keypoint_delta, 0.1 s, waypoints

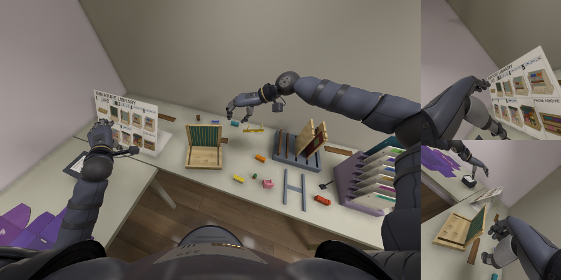R 113 419 443, -16 99 5, -95 -17 26, 40, tips 15 20 125, 21 77 126, 4 73 125, -13 75 122, -28 75 109. L -397 452 375, -27 77 58, 32 64 -69, 96, tips 15 12 123, 21 -106 124, 4 -106 125, -13 -107 122, -28 -104 102. Base. Head 0 52. Camera 667, 0 79 62, 100 0 0

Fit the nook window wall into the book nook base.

R557499501494498502518506494t500506500i500491500m500496500r500493500l500495500 L500501499500499502499498501 B500500501 E501499
